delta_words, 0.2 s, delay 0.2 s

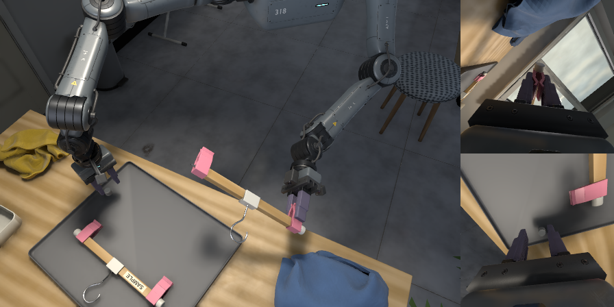R -378 793 498, 4 100 -1, -70 1 -72, 40. L 136 741 361, -26 0 -97, 58 -80 -16, 21. Camera 1630, -3 80 60, 100 3 0

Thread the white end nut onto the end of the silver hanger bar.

R left 24 down 9 away 18 tipaway 1 cw 2 tipleft 2 L up 1 tipaway 0 close 21
